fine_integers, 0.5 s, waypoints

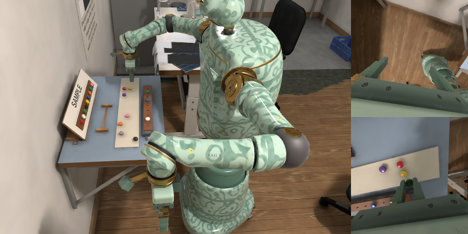R 449 -316 917, 0 0 -100, -3 -100 0, 19. L 364 546 1057, 0 0 -100, 0 -100 0, 110. Base. Camera 400 966 1712, -11 -76 -64, -99 12 3
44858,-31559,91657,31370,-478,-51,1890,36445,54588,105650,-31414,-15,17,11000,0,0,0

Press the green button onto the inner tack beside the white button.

40287,-12178,91359,31368,-475,-101,0,36467,54588,105647,-31419,-15,7,11000,-5,-8,-2
